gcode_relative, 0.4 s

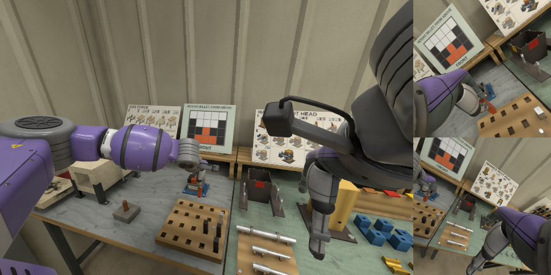R 409 -17 1103, 0 0 -100, 100 0 0, 96, tips 15 -12 123, 21 106 124, 4 106 125, -13 107 122. L 572 288 924, 4 7 -100, -96 -29 -6, 1, tips 15 -36 124, 16 -59 125, 7 -44 63, -10 -42 57. Base. Camera 187 45 1285, 82 46 -34, 49 -87 0

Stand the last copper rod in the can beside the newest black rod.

T2 G91 G1 X72.4 Y46.7 Z-0.6 A1.8 B-0.5 C0.9 S0.0
T2 M100 (ring) 0.0 -1.6 -1.4
